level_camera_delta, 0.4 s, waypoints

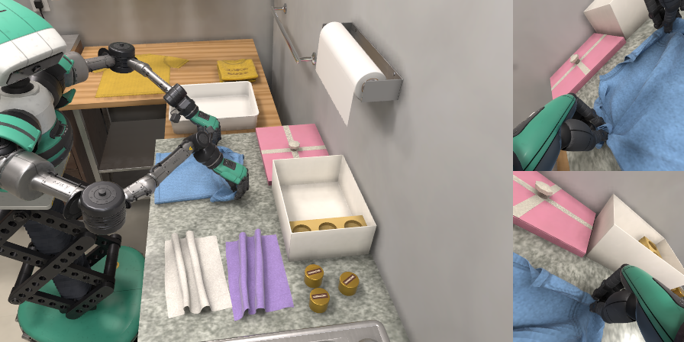R -56 863 941, 4 100 0, 99 -4 -10, 0, tips 15 41 125, 21 53 126, 4 49 126, -13 47 122, -28 49 109. L -162 866 1183, 2 100 -1, -100 2 6, 0, tips 17 -42 125, 22 -55 127, 2 -47 124, -12 -47 122, -28 -49 109. Base. Camera 890, 0 64 77, 100 0 0

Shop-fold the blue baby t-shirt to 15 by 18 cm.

R505482498500496500500t506545471i498473486m501486492r500501500l500501500 L503486508500511499500t505454471i496530485m503509494r500500500
